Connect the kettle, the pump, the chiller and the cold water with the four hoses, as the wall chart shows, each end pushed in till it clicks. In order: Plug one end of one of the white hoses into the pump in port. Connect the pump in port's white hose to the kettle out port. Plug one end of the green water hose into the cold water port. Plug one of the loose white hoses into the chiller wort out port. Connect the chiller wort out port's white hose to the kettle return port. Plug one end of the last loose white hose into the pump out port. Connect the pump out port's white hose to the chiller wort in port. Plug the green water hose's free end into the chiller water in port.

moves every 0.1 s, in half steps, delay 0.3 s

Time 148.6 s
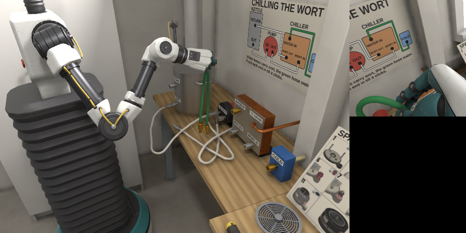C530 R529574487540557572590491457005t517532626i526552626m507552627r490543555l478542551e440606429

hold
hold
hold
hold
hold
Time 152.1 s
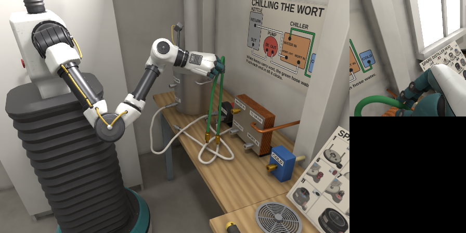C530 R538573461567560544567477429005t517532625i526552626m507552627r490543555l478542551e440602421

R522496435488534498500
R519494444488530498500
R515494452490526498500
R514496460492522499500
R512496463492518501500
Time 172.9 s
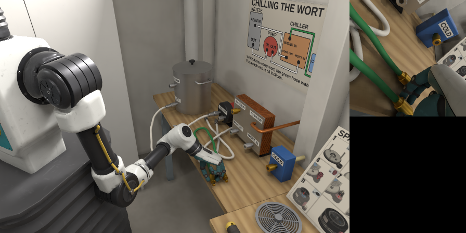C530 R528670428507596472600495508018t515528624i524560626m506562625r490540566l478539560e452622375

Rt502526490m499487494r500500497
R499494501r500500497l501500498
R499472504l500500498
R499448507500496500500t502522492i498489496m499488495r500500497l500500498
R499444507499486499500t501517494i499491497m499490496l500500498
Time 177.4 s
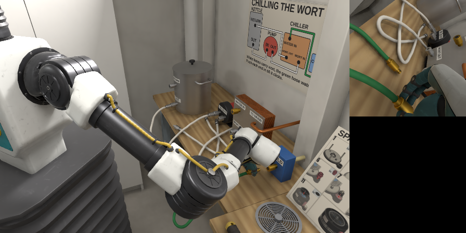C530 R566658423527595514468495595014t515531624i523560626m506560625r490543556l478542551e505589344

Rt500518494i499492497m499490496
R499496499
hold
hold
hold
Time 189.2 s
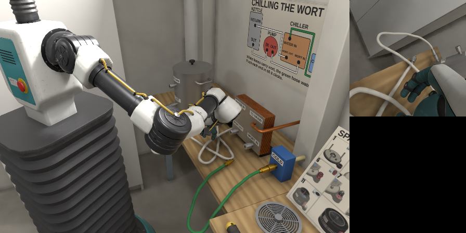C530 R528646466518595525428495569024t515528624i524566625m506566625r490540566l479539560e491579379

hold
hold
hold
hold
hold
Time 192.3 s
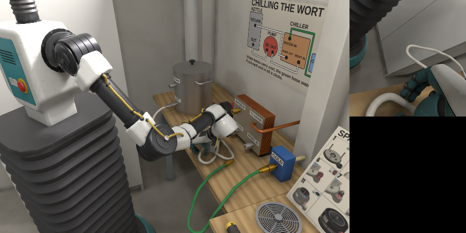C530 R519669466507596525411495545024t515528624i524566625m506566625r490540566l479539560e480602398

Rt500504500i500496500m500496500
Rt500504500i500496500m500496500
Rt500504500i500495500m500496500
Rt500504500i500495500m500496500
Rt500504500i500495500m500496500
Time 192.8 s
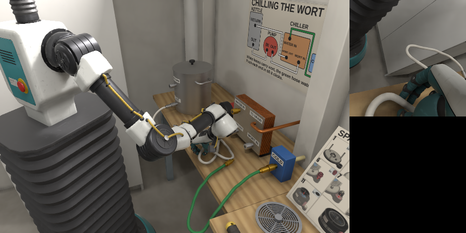C530 R519669466507597525411495545010t515535624i524560625m506560625r490540566l479539560e480602398

Rt500505500i500495500m500495500
Rt500506500i500494500m500495500
Rt500502499i500493499m500494499
Ri499494499m500492499
Rt500504498i499497498m500492498
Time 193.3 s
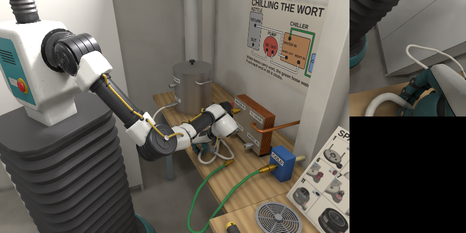C530 R519669466507597525411495545006t515535626i525556627m506557627r490540566l479539560e480602398

Rm500492499
Rt501521494i497491497m499492496r500500499l500500499
Rt503535487i496485494m498487492r500500497l500500497
Rt506545478i494480490m498482487
Rt506543479i494482491r500500497l501500497
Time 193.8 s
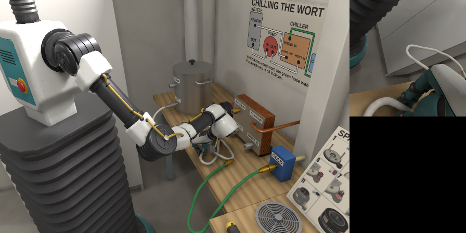C530 R519669466507597525411495545005t515531626i524551626m507551627r490540566l479539559e480602398

Rr500500497l501501498
Rr500500497l501501498
R499496502r500500497l500500498
Rr500500497l500500498
Rl500500498
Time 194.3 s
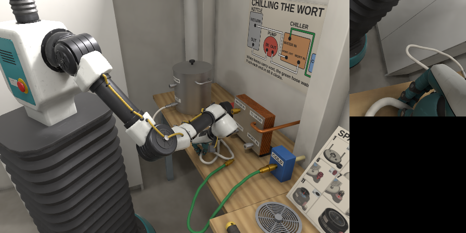C530 R519669466507597525411495545001t514536625i523550626m505553626r490540561l479540555e480602398

Rr500501498l500501498
R501486506498504503500
R502466514493510507500r499501498l500501499
R505450523489514509500l500501499
R506444526488514511500m499480488r499501499
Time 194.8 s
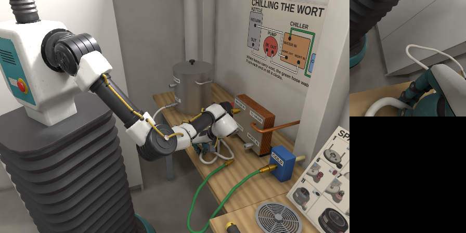C530 R520668467507597524411495546001t514536625i523550626m505553626r491541558l479541552e480602398

R506440526489516512500r500502499
R505442523489516512500
R505442523489516512500
R507442522489518512500
R505442521488518514500
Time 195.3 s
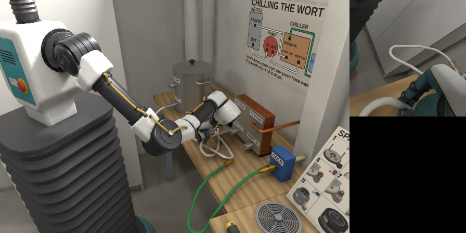C530 R521653473499599513420491559001t514536625i523550626m506553626r490543556l478542551e485600402

R505442521489516512500
R503442520489516512500
R505442518489518512500
R504444515489518512500
R504444515489518512500
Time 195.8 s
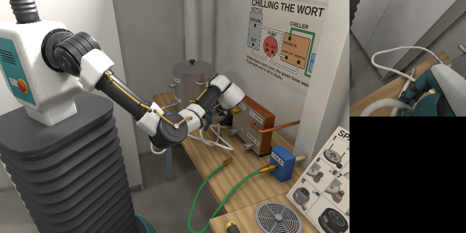C530 R523638478489599504432490572001t514536625i523550626m506554626r490543556l478542551e489596406

R502446514491518513500
R504446512491518513500
R505446511489516512500
R505444511489516512500
R503444510491518513500t506540480
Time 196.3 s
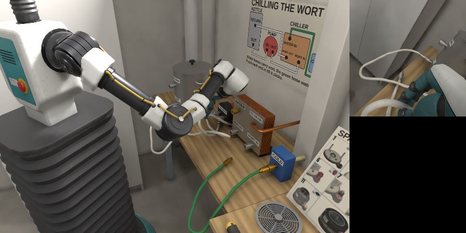C530 R524626481478598498444490582001t514536625i523550626m506554626r490543556l478542551e494592410

R504444505492518514500
R505442503492518514500
R507442500492518514500
R506442499494518515500i495481491
R507440497495516514500
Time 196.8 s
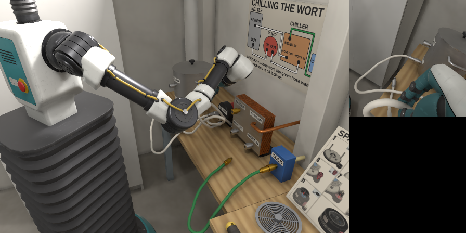C530 R526612483466594494459491591001t514536625i523550626m506554626r490543556l478542551e498587412

R507438493495516514500
R509438491496518517500
R511438488496518517500
R510436485498518516500
R509436484498518516500
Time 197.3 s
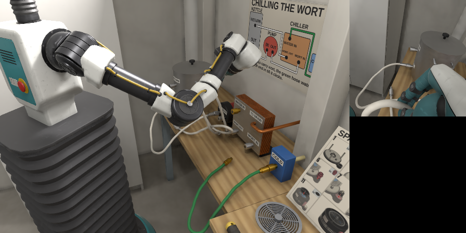C530 R528597482452588496475491597001t514536625i523550626m506554626r490543556l478542551e502580410

R509434484498518516500
R509434484498516516500
R510436483501516516500
R509438484501516516500
R508444486500516514500
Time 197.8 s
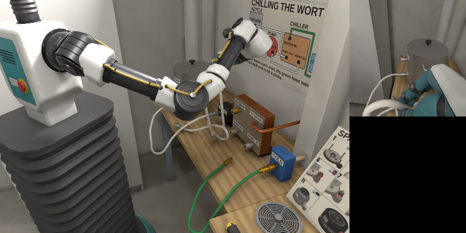C530 R531580478440580503493490599001t513536625i523550626m506554626r490543556l478542551e505571405

R504458491500512510500
R501478496
hold
hold
hold
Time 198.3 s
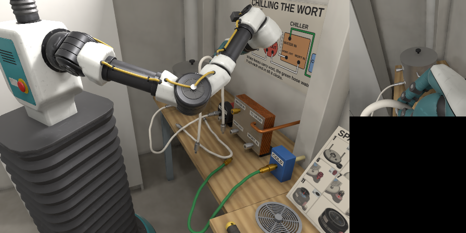C530 R533569475433573511505490599001t513536625i523550626m506554626r490543556l478542551e507565400

hold
hold
R494496498
hold
hold
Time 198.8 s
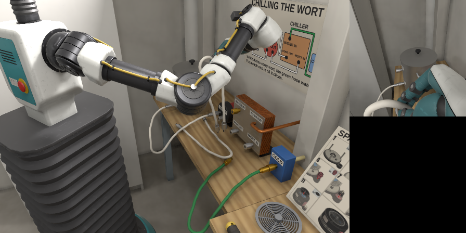C530 R533569476433573511505490599001t513536625i523550626m506554626r490543556l478542551e507565400

hold
hold
hold
hold
hold
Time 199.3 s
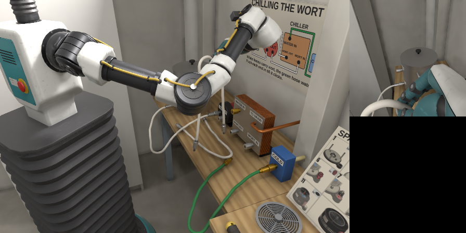C530 R533569475433573511505490599001t513536625i523550626m506554626r490543556l478542551e507565400

hold
hold
hold
hold
hold
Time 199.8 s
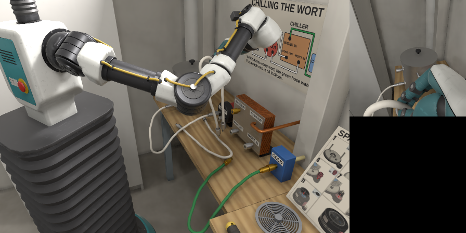C530 R533569475433573511505490599001t513536625i523550626m506554626r490543556l478542551e507565400

hold
hold
hold
hold
hold
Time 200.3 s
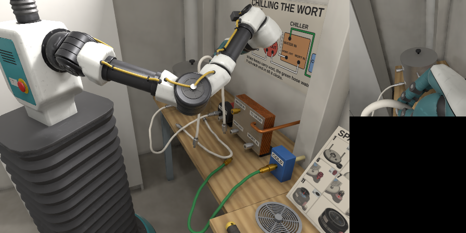C530 R533569475433573511505490599001t513536625i523550626m506554626r490543556l478542551e507565400

hold
hold
hold
hold
hold
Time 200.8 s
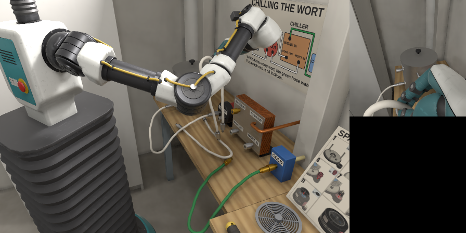C530 R533569475433573511505490599001t513536625i523550626m506554626r490543556l478542551e507565400

hold
hold
hold
hold
hold
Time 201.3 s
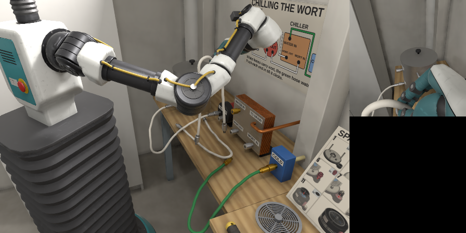C530 R533569475433573511505490599001t513536625i523550626m506554626r490543556l478542551e507565400

hold
hold
hold
hold
hold
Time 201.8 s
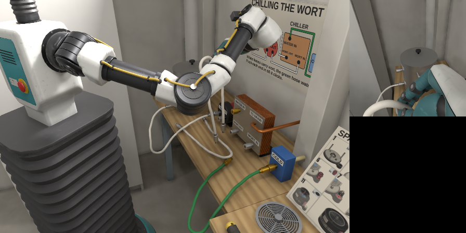C530 R533569475433573511505490599001t513536625i523550626m506554626r490543556l478542551e507565400

hold
hold
hold
hold
hold
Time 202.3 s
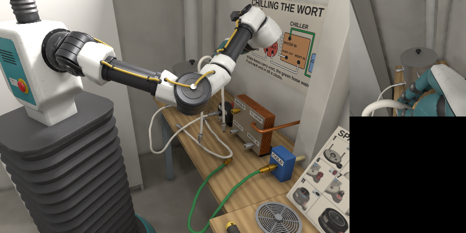C530 R533569475433573511505490599001t513536625i523550626m506554626r490543556l478542551e507565400

hold
hold
hold
hold
hold
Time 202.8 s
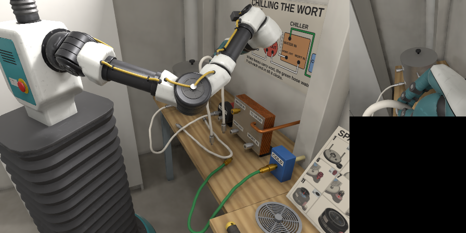C530 R533569475433573511505490599001t513536625i523550626m506554626r490543556l478542551e507565400

hold
hold
hold
hold
hold
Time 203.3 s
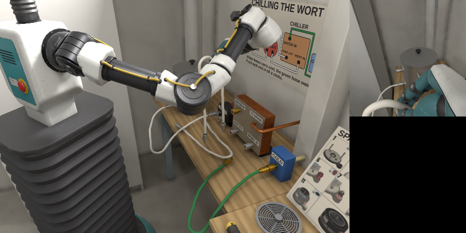C530 R533569475433573511505490599001t513536625i523550626m506554626r490543556l478542551e507565400

hold
hold
hold
hold
hold
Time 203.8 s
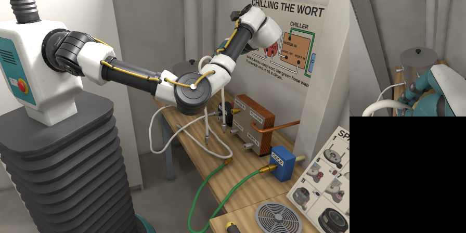C530 R533569475433573511505490599001t513536625i523550626m506554626r490543556l478542551e507565400

hold
hold
hold
hold
hold
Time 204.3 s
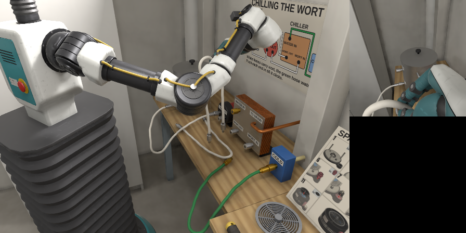C530 R533569475433573511505490599001t513536625i523550626m506554626r490543556l478542551e507565400

hold
hold
hold
hold
hold
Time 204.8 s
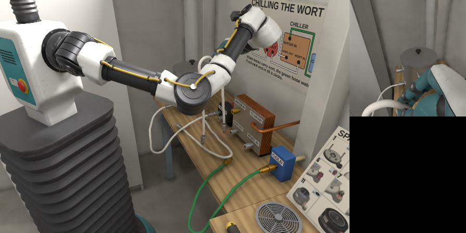C530 R533569475433573511505490599001t513536625i523550626m506554626r490543556l478542551e507565400

hold
hold
hold
hold
hold
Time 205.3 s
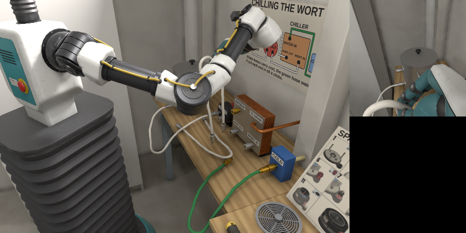C530 R533569475433573511505490599001t513536625i523550626m506554626r490543556l478542551e507565400

hold
hold
hold
hold
hold
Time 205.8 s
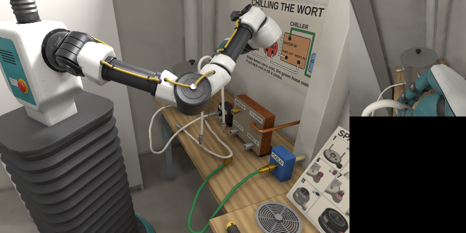C530 R533569475433573511505490599001t513536625i523550626m506554626r490543556l478542551e507565400

hold
hold
hold
hold
hold
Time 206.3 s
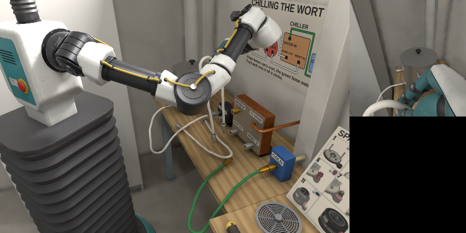C530 R533569475433573511505490599001t513536625i523550626m506554626r490543556l478542551e507565400

hold
hold
hold
hold
hold
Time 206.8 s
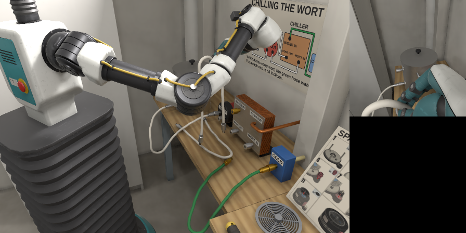C530 R533569475433573511505490599001t513536625i523550626m506554626r490543556l478542551e507565400

hold
hold
hold
hold
hold
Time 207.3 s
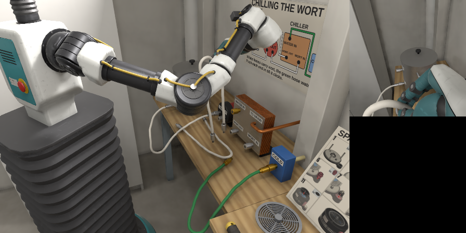C530 R533569475433573511505490599001t513536625i523550626m506554626r490543556l478542551e507565400

hold
hold
hold
hold
hold
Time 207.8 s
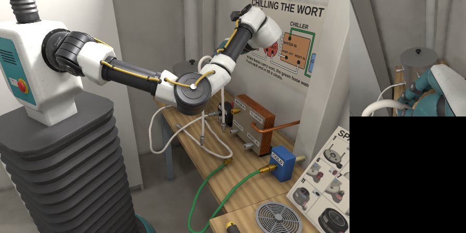C530 R533569475433573511505490599001t513536625i523550626m506554626r490543556l478542551e507565400

hold
hold
hold
hold
hold
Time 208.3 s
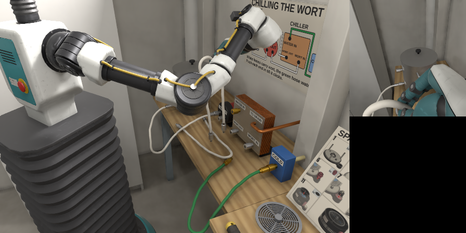C530 R533569475433573511505490599001t513536625i523550626m506554626r490543556l478542551e507565400

hold
hold
hold
hold
hold
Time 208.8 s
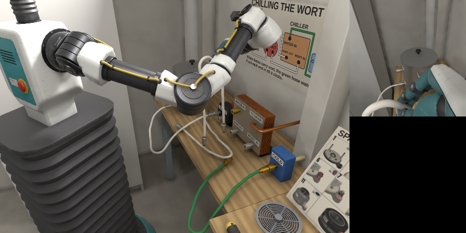C530 R533569475433573511505490599001t513536625i523550626m506554626r490543556l478542551e507565400

hold
hold
hold
hold
hold
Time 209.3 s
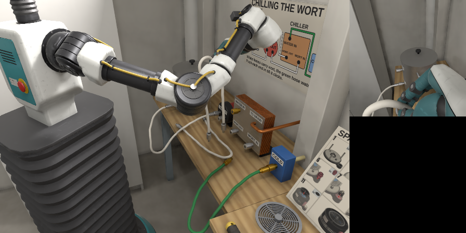C530 R533569475433573511505490599001t513536625i523550626m506554626r490543556l478542551e507565400

hold
hold
hold
hold
hold
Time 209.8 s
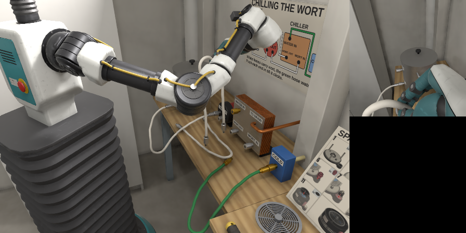C530 R533569475433573511505490599001t513536625i523550626m506554626r490543556l478542551e507565400

hold
hold
hold
hold
hold
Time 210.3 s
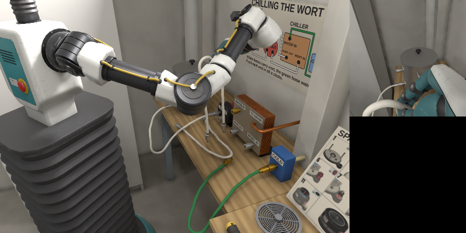C530 R533569475433573511505490599001t513536625i523550626m506554626r490543556l478542551e507565400

hold
hold
hold
hold
hold
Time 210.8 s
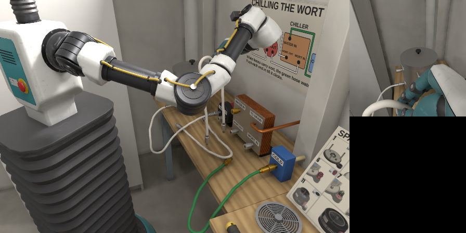C530 R533569475433573511505490599001t513536625i523550626m506554626r490543556l478542551e507565400

hold
hold
hold
hold
hold
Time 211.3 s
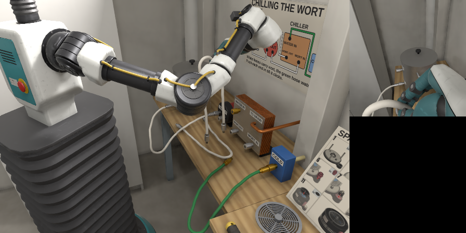C530 R533569475433573511505490599001t513536625i523550626m506554626r490543556l478542551e507565400

hold
hold
hold
hold
hold
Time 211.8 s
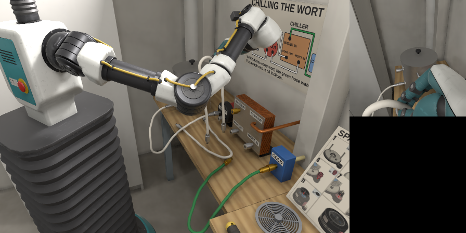C530 R533569475433573511505490599001t513536625i523550626m506554626r490543556l478542551e507565400

hold
hold
hold
hold
hold
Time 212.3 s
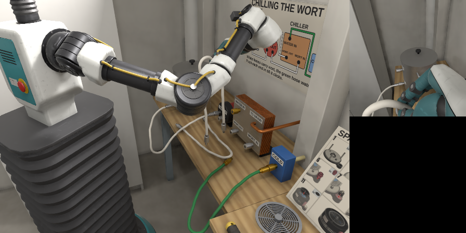C530 R533569475433573511505490599001t513536625i523550626m506554626r490543556l478542551e507565400

hold
hold
hold
hold
hold
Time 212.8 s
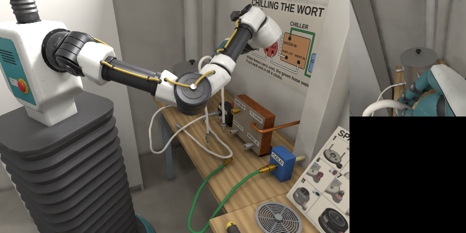C530 R533569475433573511505490599001t513536625i523550626m506554626r490543556l478542551e507565400

hold
hold
hold
hold
hold
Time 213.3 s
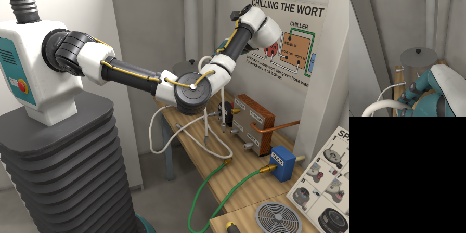C530 R533569475433573511505490599001t513536625i523550626m506554626r490543556l478542551e507565400

hold
hold
hold
hold
hold
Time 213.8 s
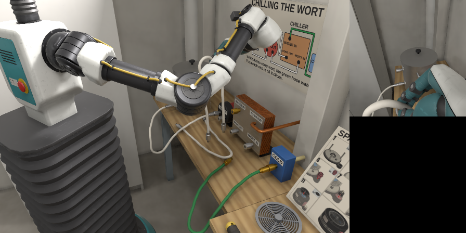C530 R533569475433573511505490599001t513536625i523550626m506554626r490543556l478542551e507565400

hold
hold
hold
hold
hold
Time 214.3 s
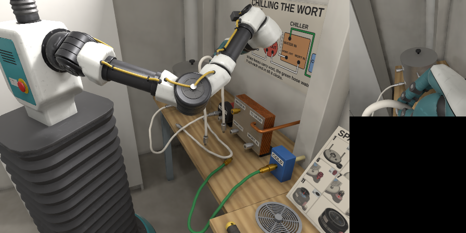C530 R533569475433573511505490599001t513536625i523550626m506554626r490543556l478542551e507565400

hold
hold
hold
hold
hold
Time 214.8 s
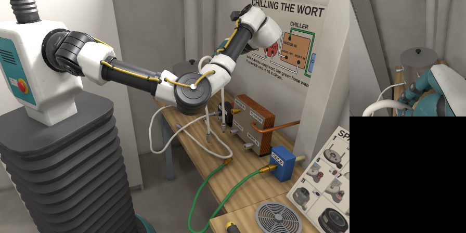C530 R533569475433573511505490599001t513536625i523550626m506554626r490543556l478542551e507565400

hold
hold
hold
hold
hold
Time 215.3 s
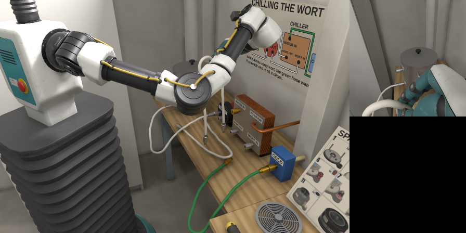C530 R533569475433573511505490599001t513536625i523550626m506554626r490543556l478542551e507565400

hold
hold
hold
hold
hold
